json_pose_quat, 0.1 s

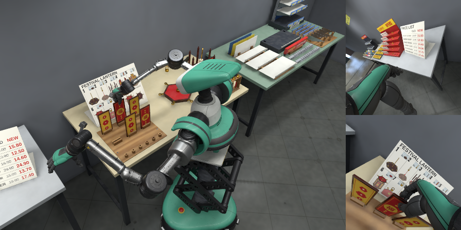R 611 -29 192, 4 -2 -100, 90 -43 5, 2, tips 15 38 124, 24 55 125, 7 55 125, -10 41 57, -21 40 52. L 494 554 330, 1 0 -100, -89 -45 -1, 96, tips 15 12 123, 21 -106 124, 4 -106 125, -13 -107 122, -28 -104 102. Base. Camera -183 1017 1323, 27 -67 -69, -92 -40 3
{"right": {"position": [0.611, -0.029, 0.192], "rotation": [0.022, 0.846, 0.533, 0.012], "gripper": 0.002, "thumb": [0.015, 0.038, 0.124], "index": [0.024, 0.055, 0.125], "middle": [0.007, 0.055, 0.125], "ring": [-0.010, 0.041, 0.057], "little": [-0.021, 0.040, 0.052]}, "left": {"position": [0.494, 0.554, 0.330], "rotation": [0.003, -0.851, 0.526, -0.004], "gripper": 0.096, "thumb": [0.015, 0.012, 0.123], "index": [0.021, -0.106, 0.124], "middle": [0.004, -0.106, 0.125], "ring": [-0.013, -0.107, 0.122], "little": [-0.028, -0.104, 0.102]}, "base": [0.000, 0.000, 0.000]}

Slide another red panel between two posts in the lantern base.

{"right": {"position": [0.609, -0.063, 0.210], "rotation": [0.020, 0.834, 0.551, 0.011], "gripper": 0.000, "thumb": [0.017, 0.050, 0.121], "index": [0.023, 0.050, 0.124], "middle": [0.006, 0.049, 0.122]}, "left": {"position": [0.494, 0.553, 0.330]}}
